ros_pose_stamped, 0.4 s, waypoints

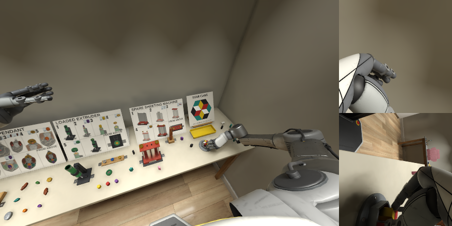R 498 -454 46, 55 35 -76, -51 86 2, 8, tips 16 33 134, 17 69 135, 7 47 75, -11 45 66. L 598 287 586, 44 -90 -1, -89 -44 12, 104, tips 9 10 133, 25 -112 135, 7 -113 135, -11 -113 131. Base. Camera 134 -26 799, 71 -22 -67, -30 -95 0
right_pose: {position: {x: 0.4981, y: -0.4535, z: 0.0457}, orientation: {x: -0.243, y: 0.905, z: 0.101, w: 0.334}}
right_gripper: {position: 0.0083}
right_thumb: {thumb_x: 0.0157, thumb_y: 0.0335, thumb_z: 0.1341}
right_index: {index_x: 0.0168, index_y: 0.0687, index_z: 0.1353}
right_middle: {middle_x: 0.0067, middle_y: 0.0471, middle_z: 0.0747}
right_ring: {ring_x: -0.0109, ring_y: 0.0449, ring_z: 0.0664}
left_pose: {position: {x: 0.5981, y: 0.2874, z: 0.5864}, orientation: {x: 0.624, y: -0.339, z: 0.573, w: 0.409}}
left_gripper: {position: 0.1037}
left_thumb: {thumb_x: 0.0088, thumb_y: 0.0099, thumb_z: 0.1331}
left_index: {index_x: 0.0249, index_y: -0.1125, index_z: 0.1348}
left_middle: {middle_x: 0.0065, middle_y: -0.1125, middle_z: 0.1353}
left_ring: {ring_x: -0.0114, ring_y: -0.1132, ring_z: 0.1313}
base: {forward: 0.0000, left: 0.0000, turn_left: 0.000}

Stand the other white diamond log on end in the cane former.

right_pose: {position: {x: 0.4992, y: -0.4556, z: 0.0715}, orientation: {x: -0.223, y: 0.910, z: 0.093, w: 0.335}}
right_gripper: {position: 0.0089}
right_thumb: {thumb_x: 0.0154, thumb_y: 0.0332, thumb_z: 0.1340}
right_index: {index_x: 0.0160, index_y: 0.0684, index_z: 0.1353}
right_middle: {middle_x: 0.0067, middle_y: 0.0472, middle_z: 0.0767}
right_ring: {ring_x: -0.0108, ring_y: 0.0438, ring_z: 0.0707}
left_pose: {position: {x: 0.5981, y: 0.2872, z: 0.5865}, orientation: {x: 0.624, y: -0.339, z: 0.574, w: 0.409}}
base: {forward: 0.0001, left: 0.0001, turn_left: 0.000}
